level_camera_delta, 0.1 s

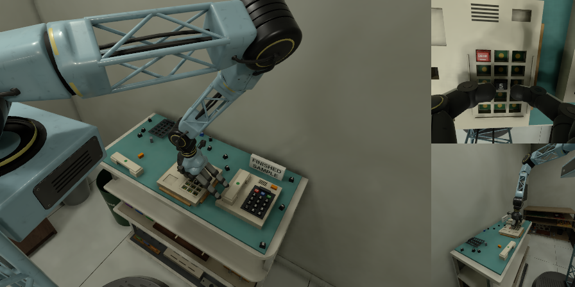R -53 840 687, 14 99 7, 84 -8 -54, 19, tips 0 -22 158, 30 125 157, 0 20 160, -30 125 157. Base. Camera 896, 2 68 74, 100 -3 0

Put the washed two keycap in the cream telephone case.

R514485501500504500501t500500500i500499500m500500500r500500500 B500500500
